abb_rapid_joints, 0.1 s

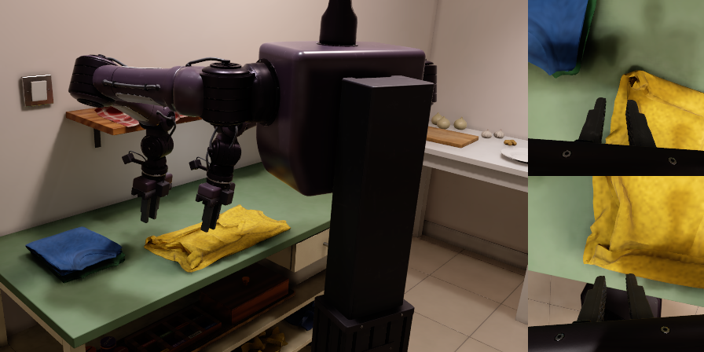R joints 79 -1 -105 84 -63 -11 140, 393 130 892, 4 19 -98, 55 -82 -14, 23. L joints 91 42 -117 91 -65 -9 -8, 512 259 892, 10 11 -99, 56 -83 -4, 23. Torso joints 808. Base. Camera -822 611 1492, 84 -44 -33, -45 -89 4
T_ROB_R: MoveAbsJ [79.3,-1.1,-104.6,84.4,-63.1,-10.6,140.1], vmax, fine, tool0;
T_ROB_R: g_MoveTo 22.5;
T_ROB_L: MoveAbsJ [90.6,42.2,-116.8,91.0,-64.6,-8.6,-7.6], vmax, fine, tool0;
T_ROB_L: g_MoveTo 23.1;
Set_torso [807.9];
Set_base [0.0,0.0,0.0];

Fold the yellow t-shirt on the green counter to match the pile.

T_ROB_R: MoveAbsJ [79.3,-1.4,-104.6,84.2,-63.3,-10.7,140.3], vmax, fine, tool0;
T_ROB_L: MoveAbsJ [90.6,42.6,-116.8,91.1,-64.4,-8.6,-7.7], vmax, fine, tool0;
Set_base [21.7,-46.1,5.0];
